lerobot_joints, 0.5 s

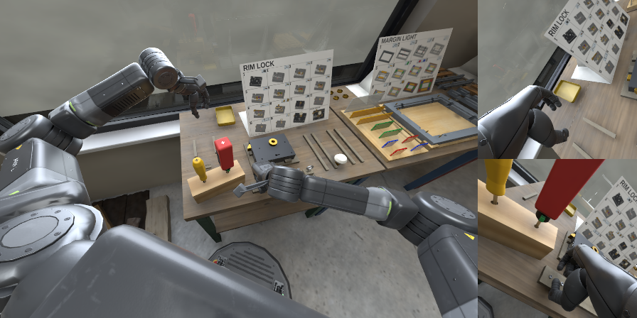R joints 66 18 -89 118 30 -80 66, 362 70 38, 0 0 -100, 83 56 0, 8, tips 17 30 107, 18 63 107, 6 43 74, -10 41 66, -21 39 59. L joints 65 68 -53 107 61 -73 36, 516 354 173, 0 0 -100, -100 -1 0, 46, tips 15 -17 124, 23 -77 125, 6 -77 126, -10 -40 66, -22 -39 59. Torso joints 260. Base. Head 21 51. Camera 96 30 559, 54 22 -81, 36 -93 -2
{"right_j1.pos": 66.4, "right_j2.pos": 17.8, "right_j3.pos": -88.6, "right_j4.pos": 118.4, "right_j5.pos": 29.9, "right_j6.pos": -79.8, "right_j7.pos": 65.8, "right_grip.pos": 8, "right_thumb_x.pos": 17.2, "right_thumb_y.pos": 30.0, "right_thumb_z.pos": 106.5, "right_index_x.pos": 17.9, "right_index_y.pos": 63.0, "right_index_z.pos": 107.5, "right_middle_x.pos": 6.2, "right_middle_y.pos": 43.3, "right_middle_z.pos": 74.3, "right_ring_x.pos": -9.9, "right_ring_y.pos": 40.7, "right_ring_z.pos": 66.3, "right_little_x.pos": -20.8, "right_little_y.pos": 39.5, "right_little_z.pos": 59.2, "left_j1.pos": 65.4, "left_j2.pos": 67.7, "left_j3.pos": -52.6, "left_j4.pos": 107.1, "left_j5.pos": 61.5, "left_j6.pos": -72.8, "left_j7.pos": 36.2, "left_grip.pos": 47, "left_thumb_x.pos": 14.7, "left_thumb_y.pos": -16.6, "left_thumb_z.pos": 124.3, "left_index_x.pos": 23.5, "left_index_y.pos": -76.9, "left_index_z.pos": 125.3, "left_middle_x.pos": 6.3, "left_middle_y.pos": -77.3, "left_middle_z.pos": 125.7, "left_ring_x.pos": -9.9, "left_ring_y.pos": -40.5, "left_ring_z.pos": 66.2, "left_little_x.pos": -21.7, "left_little_y.pos": -39.3, "left_little_z.pos": 59.2, "t1.pos": 259.8, "forward.pos": 0.0, "left.pos": 0.0, "turn_left.pos": 0.0, "pan.pos": 21.0, "tilt.pos": 50.8}

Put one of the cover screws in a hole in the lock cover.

{"right_j1.pos": 65.0, "right_j2.pos": 17.9, "right_j3.pos": -89.6, "right_j4.pos": 117.2, "right_j5.pos": 28.1, "right_j6.pos": -78.5, "right_j7.pos": 65.7, "right_grip.pos": 9, "right_thumb_x.pos": 17.2, "right_thumb_y.pos": 30.0, "right_thumb_z.pos": 106.5, "right_index_x.pos": 17.9, "right_index_y.pos": 63.1, "right_index_z.pos": 107.5, "right_middle_x.pos": 6.1, "right_middle_y.pos": 43.4, "right_middle_z.pos": 74.1, "right_ring_x.pos": -9.9, "right_ring_y.pos": 40.7, "right_ring_z.pos": 66.5, "right_little_x.pos": -21.3, "right_little_y.pos": 39.5, "right_little_z.pos": 59.0, "left_j1.pos": 65.4, "left_j2.pos": 67.7, "left_j3.pos": -52.5, "left_j4.pos": 107.1, "left_j5.pos": 61.5, "left_j6.pos": -72.8, "left_j7.pos": 36.2, "left_grip.pos": 48, "left_thumb_x.pos": 14.6, "left_thumb_y.pos": -16.8, "left_thumb_z.pos": 124.3, "left_index_x.pos": 23.4, "left_index_y.pos": -77.0, "left_index_z.pos": 125.3, "left_middle_x.pos": 6.3, "left_middle_y.pos": -77.2, "left_middle_z.pos": 125.7, "left_ring_x.pos": -9.9, "left_ring_y.pos": -40.5, "left_ring_z.pos": 66.4, "left_little_x.pos": -21.0, "left_little_y.pos": -39.7, "left_little_z.pos": 58.6, "t1.pos": 259.8, "forward.pos": 0.0, "left.pos": 0.2, "turn_left.pos": 0.0, "pan.pos": 20.9, "tilt.pos": 50.8}
